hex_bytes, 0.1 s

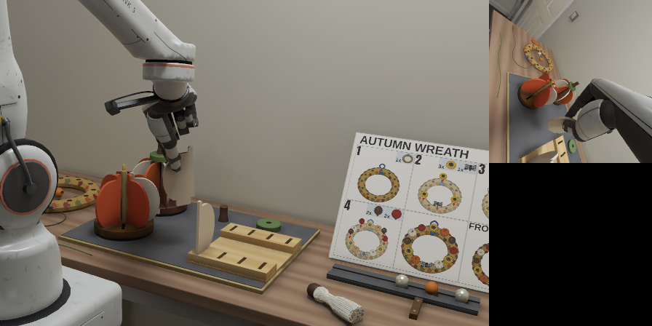R -132 343 1197, 22 94 27, -36 -18 92, 0, tips 21 55 176, 23 76 178, 9 64 89, -15 60 80, -31 59 73. Base. Camera 1365, 1 27 96, 100 -5 0

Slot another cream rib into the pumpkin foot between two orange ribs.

8618208047D483571BFFF800800800800800800800800800800800800800800800800800800
